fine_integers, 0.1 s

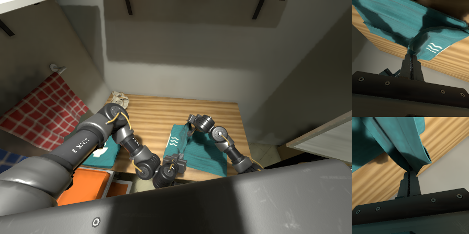R 542 -184 158, 63 9 -77, 40 81 43, 2. L 321 -70 158, 57 -45 -69, 44 87 -21, 3. Base. Head -9 54. Camera 122 -11 821, 57 -9 -81, -15 -99 0
54227,-18442,15846,7215,23804,3775,195,32054,-7000,15756,4494,23395,-4747,302,0,0,0,-1506,9505

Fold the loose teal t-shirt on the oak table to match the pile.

54475,-17584,15830,7114,23844,3812,0,32132,-6528,15744,4287,23417,-4663,545,-1,0,-67,-1493,9501
